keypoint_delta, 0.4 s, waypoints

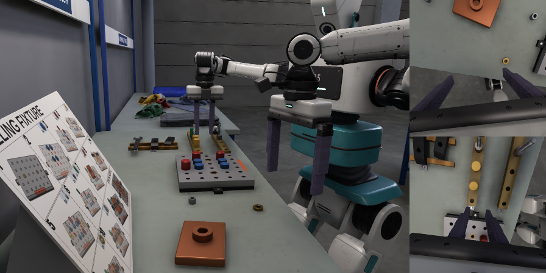R 2 270 1148, 0 100 -1, 99 0 13, 39. L 190 244 631, 0 100 0, -43 0 90, 128. Base. Camera 372, 0 25 97, 100 -2 0

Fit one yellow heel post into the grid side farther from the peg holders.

R472522557500501502500501503 L500500500499501499499500499 B500500500
